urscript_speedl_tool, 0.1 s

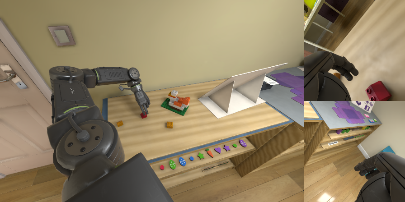R 570 233 -110, 0 100 0, 82 0 58, 81, tips 13 -10 103, 18 89 104, 3 90 105, -11 90 102, -24 88 86. L -49 498 481, 19 98 9, -40 0 92, 54, tips 13 -6 104, 20 -73 105, 6 -73 105, -9 -34 56, -18 -33 50. Base. Head 55 42. Camera 570, 0 67 74, 100 0 0

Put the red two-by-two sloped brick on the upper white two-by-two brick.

speedl(in_tool([0.000, 0.000, 0.000, 0.00, 0.00, 0.00]), a=5) # right
rq_move(0) # right
set_thumb([0.000, 0.000, 0.000]) # right
set_index([0.000, 0.000, 0.000]) # right
set_middle([0.000, 0.000, 0.000]) # right
set_ring([0.000, 0.000, 0.000]) # right
set_little([0.000, 0.000, 0.000]) # right
speedl(in_tool([0.016, -0.003, 0.086, 0.00, 0.00, 0.00]), a=5) # left
rq_move(112) # left
set_thumb([0.000, 0.000, 0.000]) # left
set_index([0.000, 0.019, 0.000]) # left
set_middle([0.000, 0.017, 0.000]) # left
set_ring([0.000, 0.000, 0.000]) # left
set_little([0.000, 0.000, 0.000]) # left
set_base([0.000, 0.000, 0.00])
set_head([0.00, 0.00])
